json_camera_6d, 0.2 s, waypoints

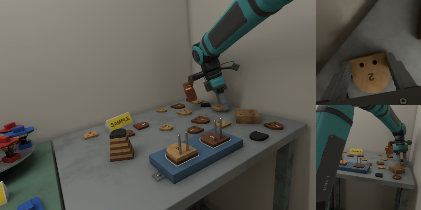R 265 -1 770, 38 89 23, -8 28 -96, 56. Camera 263, -11 -95 -28
{"arm": {"position": [0.265, -0.001, 0.770], "rotation": [0.922, -0.345, -0.178, -0.078, 0.284, -0.956], "gripper": 0.056}}

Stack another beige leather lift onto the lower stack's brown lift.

{"arm": {"position": [0.245, -0.024, 0.719], "rotation": [0.909, -0.313, -0.275, -0.182, 0.296, -0.938], "gripper": 0.045}}
